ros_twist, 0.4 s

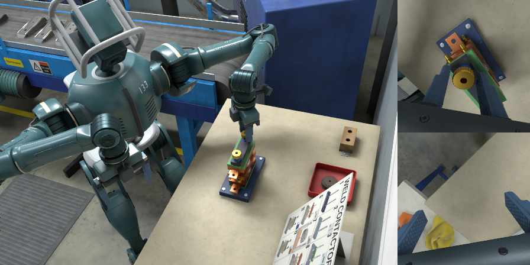R 385 -158 277, 0 0 -100, 0 100 0, 110. L 354 266 170, 0 0 -100, 95 -31 0, 37. Base. Camera 1063 -327 1076, -62 37 -69, 59 80 -11

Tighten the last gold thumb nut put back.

right_twist: {linear: {x: 0.000, y: 0.000, z: 0.000}, angular: {x: 0.00, y: 0.00, z: 0.00}}
right_gripper: {position: 0.110}
left_twist: {linear: {x: 0.001, y: 0.000, z: 0.001}, angular: {x: 0.00, y: -0.01, z: 1.10}}
left_gripper: {position: 0.000}
cmd_vel: {linear: {x: 0.000, y: 0.000}, angular: {z: 0.000}}
